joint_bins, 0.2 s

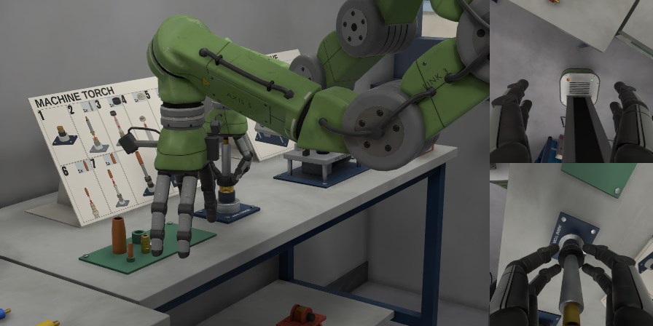R joints 41 26 14 57 139 120 98, 471 -541 892, 0 0 -100, 100 -2 0, 34, tips 19 -25 146, 18 25 146, -18 25 146, -18 -25 146. L joints -18 -46 83 73 124 143 -128, 375 100 987, 0 0 -100, 0 -100 0, 126, tips 18 74 147, 18 -74 147, -18 -74 147, -18 74 147. Torso joints 810. Base. Camera 64 1147 1363, 20 -95 -25, -98 -21 -1

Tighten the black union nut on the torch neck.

128 127 134 122 129 126 45 77 128 128 128 128 127 129 128 127 129 128 128 128 128 128 128 128 128 128 128 255 128 128 128 128 128 128 128 128 128 128 128 128 128 128 128 128
